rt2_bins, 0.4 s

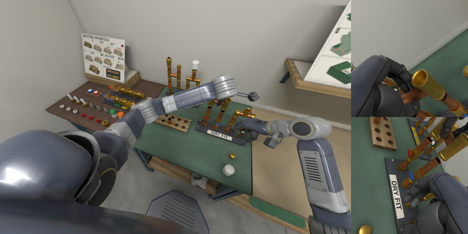R 482 -161 954, 0 0 -100, 61 80 0, 32, tips 15 24 124, 24 70 125, 6 70 125, -10 40 66, -22 39 59. L 592 -16 1035, 18 0 -98, -98 1 -18, 17, tips 15 -31 124, 24 -63 125, 6 -63 125, -10 -43 56, -22 -42 51. Base. Head 22 51. Camera 106 28 1445, 59 24 -78, 37 -93 0

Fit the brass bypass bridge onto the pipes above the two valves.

0 128 128 128 128 128 128 170 128 128 128 128 128 128 128 128 128 128 128 128 128 128 128 128 128 125 127 131 128 248 128 128 128 128 128 128 128 128 128 128 128 128 128 128 128 128 128 128 128 128
